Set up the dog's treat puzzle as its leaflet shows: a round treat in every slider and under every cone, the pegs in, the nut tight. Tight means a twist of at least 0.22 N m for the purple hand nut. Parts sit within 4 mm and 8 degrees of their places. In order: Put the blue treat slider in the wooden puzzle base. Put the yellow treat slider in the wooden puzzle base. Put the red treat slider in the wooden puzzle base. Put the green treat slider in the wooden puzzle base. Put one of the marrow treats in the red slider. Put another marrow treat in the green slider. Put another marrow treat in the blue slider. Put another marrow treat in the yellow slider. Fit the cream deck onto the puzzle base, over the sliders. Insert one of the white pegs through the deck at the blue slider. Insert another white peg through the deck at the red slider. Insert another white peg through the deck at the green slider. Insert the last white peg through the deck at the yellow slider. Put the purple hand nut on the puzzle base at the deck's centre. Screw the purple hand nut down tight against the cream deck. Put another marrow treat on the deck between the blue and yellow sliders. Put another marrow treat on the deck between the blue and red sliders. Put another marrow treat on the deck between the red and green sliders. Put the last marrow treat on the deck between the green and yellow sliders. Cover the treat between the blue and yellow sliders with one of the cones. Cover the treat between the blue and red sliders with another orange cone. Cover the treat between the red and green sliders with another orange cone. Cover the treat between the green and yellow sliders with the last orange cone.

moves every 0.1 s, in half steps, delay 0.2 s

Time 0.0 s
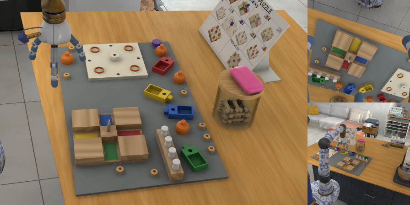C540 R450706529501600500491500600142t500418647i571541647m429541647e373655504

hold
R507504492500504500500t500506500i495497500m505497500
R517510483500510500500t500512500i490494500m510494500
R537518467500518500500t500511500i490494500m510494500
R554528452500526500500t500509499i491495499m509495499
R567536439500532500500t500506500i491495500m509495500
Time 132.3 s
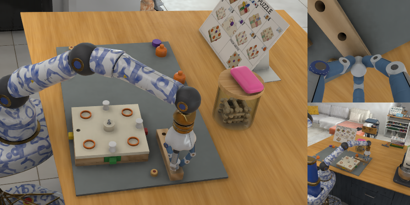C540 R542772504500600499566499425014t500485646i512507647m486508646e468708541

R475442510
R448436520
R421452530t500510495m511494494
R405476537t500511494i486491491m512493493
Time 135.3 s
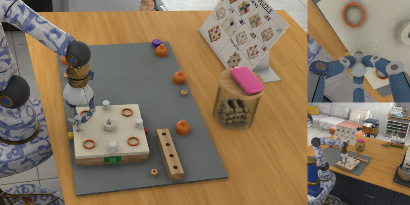C540 R463763536500600500567500426014t500485647i512507647m486508646e390678563

R500512500
R500512500
R500510500
R500510500
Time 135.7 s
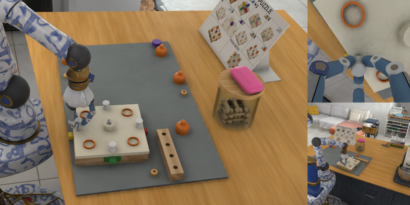C540 R463766535500600500567500426014t500485647i512507647m486508646e391678563

R500512500
R500512500
R500510500
R500506500
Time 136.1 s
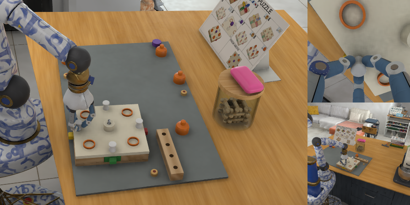C540 R463768535500600500567500426014t500485647i512507647m486508646e392678563

R500504500
hold
hold
Ri489493494m509493495
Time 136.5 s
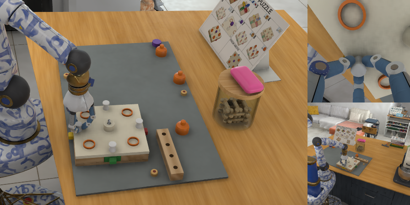C540 R463770535500600500567500426014t500485647i512507647m486508646e393678563

Rt500504498i495496497m505497497
R500500500t500499500i501500500m500501500
Rm499501500
Rt500499500i501501500m499501500
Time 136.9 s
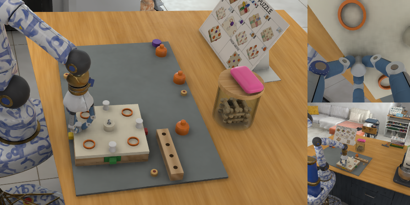C540 R463770535501600500567500426015t500484647i513507647m486508646e393678563

Rt500498500i502501500m498501500
R500498500t500497500i503502500m497501500
R500484500t500491500i508505500m493504500
R502466500t500487500i512507500m488507500
R504442506t500484500i515508500m485509500
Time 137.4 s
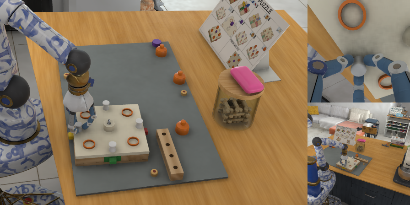C540 R463770535501600500567500426023t500481647i516509647m483510647e392678563

R509426519t500486500i513507500m487508500
R521428546
R535444571m497502500
R543466590
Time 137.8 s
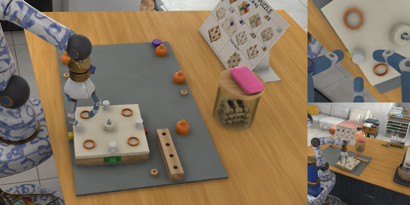C540 R465757538501600500567499425058t500463647i531518647m468519647e389678563

R545484598
R547494600
R549498600
R549500600
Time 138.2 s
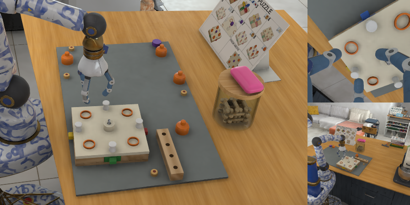C540 R474750557501600499567499425063t500461647i534519647m466520647e392678563

R547502598
R547502600
R547502600
R547500600
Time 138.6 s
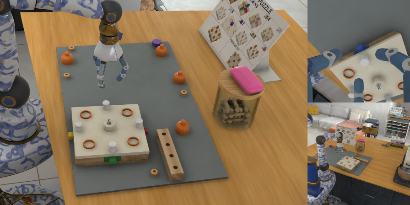C540 R484750578500600499567499425063t500461647i534519647m466520647e403677564

R549500600
R548502602
R547502600
R547502600
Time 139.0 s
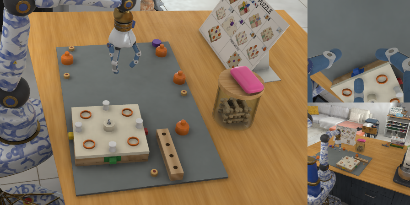C540 R495750599500600500567500425063t500461647i534519647m466520647e418678566

R547502600
R547502600
R547502600
R545502596
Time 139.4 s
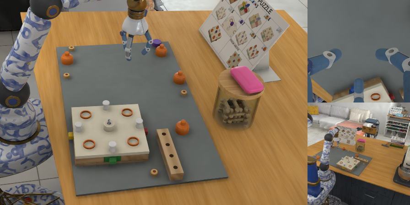C540 R505750620500600500567500425063t500461647i534519647m466520647e436683572

R541504589
R534514575
R526522556
R516524531
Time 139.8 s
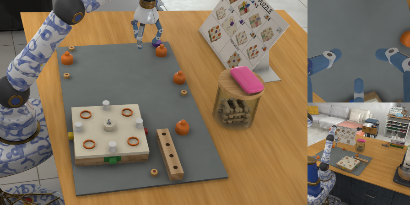C540 R514750639500600500567500425063t500461647i534519647m466520647e451693585

R507522513
R502512504
R500504502
hold
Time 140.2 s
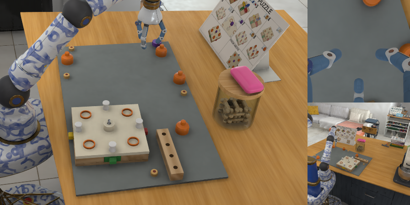C540 R517755645501600500567500425063t500461647i534519647m466520647e456700591

hold
B500501500
B501508500
B501519500
B501531500
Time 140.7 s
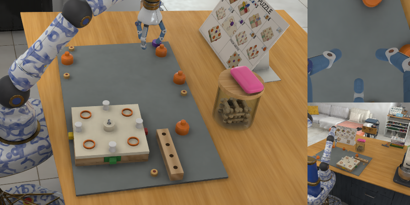C540 R517755645501600501567500425063t500461647i534519647m466520647e456699591

B501539500
B501541500
B501537500
B501528500
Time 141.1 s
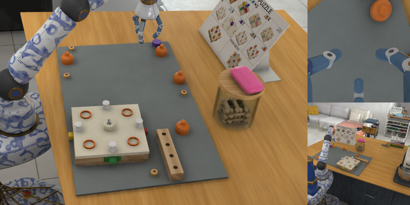C540 R513755657501600501567500425063t500461647i534519647m466520647e452699602

B501516500
hold
hold
hold
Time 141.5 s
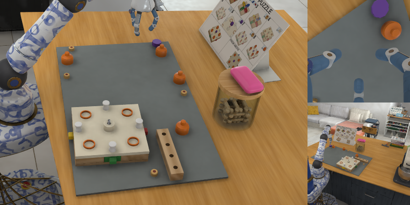C540 R510755669501600500567500425063t500461647i534519647m466520647e449699614

hold
hold
R502498500
R511492509500504500500
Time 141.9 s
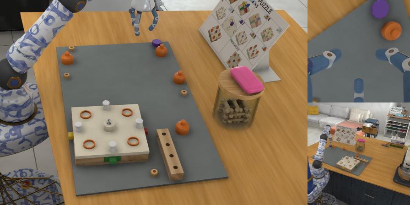C540 R510755669501600500567500425063t500461647i534519647m466520647e449699614

R522488522502510498500
R539496537502520496500
R554508548504530494500
R556536552506540494500
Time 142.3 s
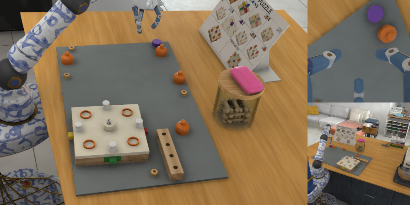C540 R513753672502600501563500422063t500461647i534519647m466520647e451703617

R551566546509546493500
R541576537507542492500
R532570529506532494500
R521556520504520496500
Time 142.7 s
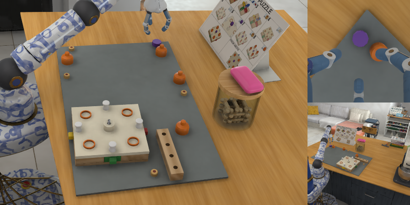C540 R524763681507600505537502407063t500461647i534519647m466520647e459720628

R510538507504512498500
R504522502
hold
hold
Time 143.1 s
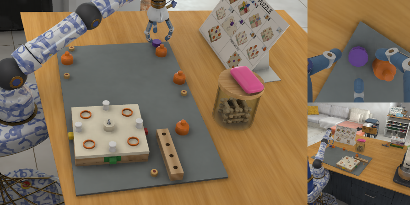C540 R528773685509599506524504403063t500461647i534519647m466520647e460725630

hold
R500510500t500504500i496498500m503498500
R498522500t500506500i495497500m504497500
R500528500498502498500t500506500i495497500m504497500
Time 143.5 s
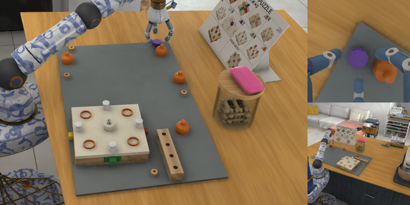C540 R528774685509599507525504403063t500461647i534519647m466520647e460724629

R500528500t500506500i495497500m504498500
R500524500500500500500t500506500i495497500m504498500
R500516500t500506500i495497500m504498500
Rt500506500i494497500m504498500
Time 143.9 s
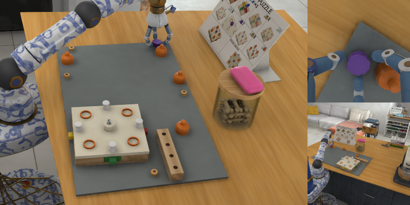C540 R528780685510599506524503403049t500468647i528516647m471517647e460722629

R500502500t500506500i494497500m504498500
Rt500506500i494497500m504498500
Rt500501499i499499499m504498500
Rt500503499i497498499m501499500
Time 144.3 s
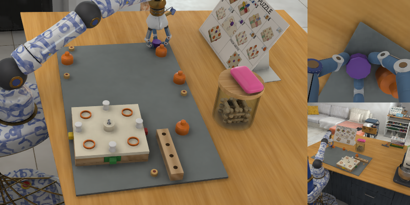C540 R528782685510599506524504403037t500475647i522513647m475514647e460722628

Rt500507497i492495496m506496497
Rt500511496i487492494m511494495
Rt500510497i488493495m510494496
R500496500t500509497
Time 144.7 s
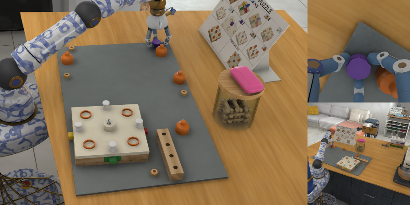C540 R528782685510599506524504403034t500476647i521513647m476514646e460722628

R500482500
R498464496500498500500i490492495
R495438486
R492418471500496500500
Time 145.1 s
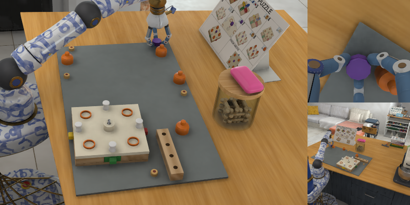C540 R528779685510599506524504403034t500477647i520513647m477514646e460722628

R486416447500494500500
R480426426500494500500t500510496i488492495m511494496
R475440410498494500500t500511496i487491494m512493495
R471456402498492500500t500512495i486490493m513492494e460418419
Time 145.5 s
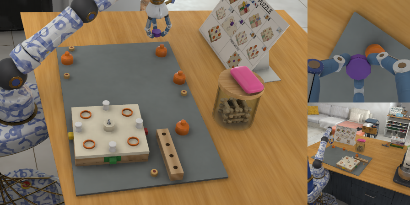C540 R526763676510599507527504404034t500477647i520512647m477514646e458714624

R472472396498492502500e456428418
R472482392498492502500e451438428
R470490391498490502500e447448436
R470496389498490502500
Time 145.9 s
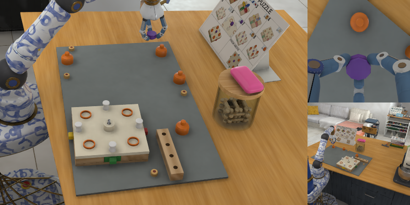C540 R520755655510599506533503406033t500477647i520512647m477514646e448696607

R470498389498490502500
R470500391498490502500
R472500392500490502500
R472500392498490502500
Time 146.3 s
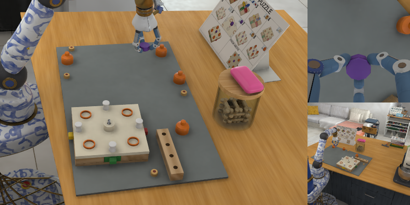C540 R513754632509599506540502408033t500477647i520512647m477514646e436686594

R472498390498490500500
R470498391498490500500
R472500392498490502500
R472500392498492502500
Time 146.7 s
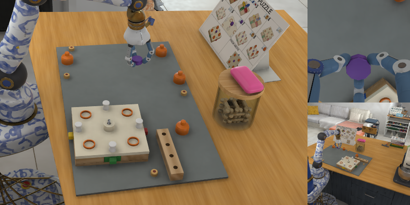C540 R507754608509599507547502411033t500477647i520512647m477514646e424680587

R472500394498492502500
R470498391498490502500
R472500392498492500500
R472500392498492500500
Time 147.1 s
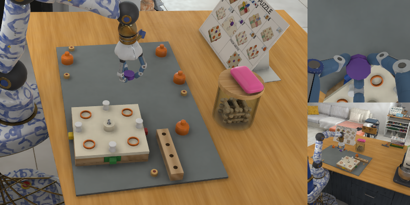C540 R500754585508599507553501415033t500477647i520512647m477514646e416678584

R470500393498492502500
R472498394498492502500
R472500396498494500500
R473502402498496500500
